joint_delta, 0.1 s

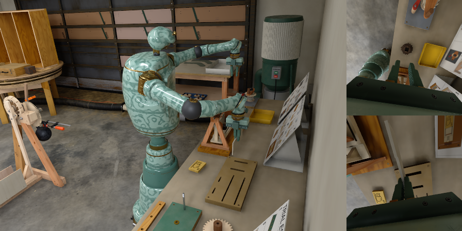R joints 81 42 -89 90 111 -100 6, 500 -236 141, 0 0 -100, 96 -28 0, 4. L joints 96 60 -80 83 134 -127 -38, 500 410 306, 0 0 -100, 96 -28 0, 24. Torso joints 406. Base. Camera 437 -1552 872, -19 89 -41, 98 17 -7

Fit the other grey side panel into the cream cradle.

R512425488498504493576496 B500500500
